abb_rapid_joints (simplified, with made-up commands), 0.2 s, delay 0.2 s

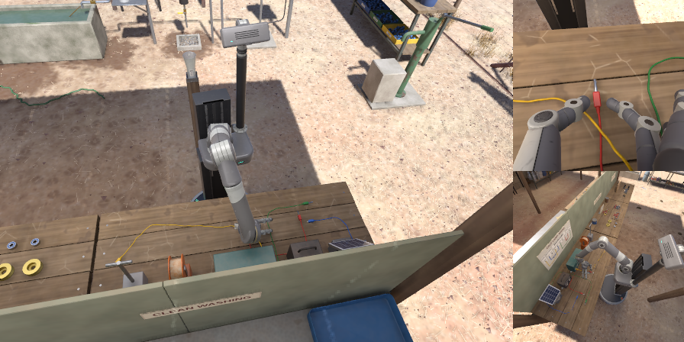R joints 13 51 16 96 -25 81 -94, 480 40 41, -57 17 -81, 29 96 0, 28, tips 0 -27 176, 30 124 157, 0 24 178, -30 125 157. Torso joints 844. Camera 1230 -258 1554, -57 24 -79, 32 94 6
MoveAbsJ [12.6,51.4,15.8,95.8,-25.2,81.5,-93.7], v10, fine, tool0;
g_MoveTo 27.8;
Set_thumb [0.0,-26.8,175.7];
Set_index [30.3,124.5,157.0];
Set_middle [0.0,24.3,178.0];
Set_ring [-30.3,124.7,156.7];
Set_torso [844.5];

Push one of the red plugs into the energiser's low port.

MoveAbsJ [12.4,53.6,15.5,95.3,-24.8,79.2,-93.0], v50, fine, tool0;
g_MoveTo 15.0;
Set_thumb [0.0,-19.5,175.7];
Set_middle [0.0,16.7,178.0];
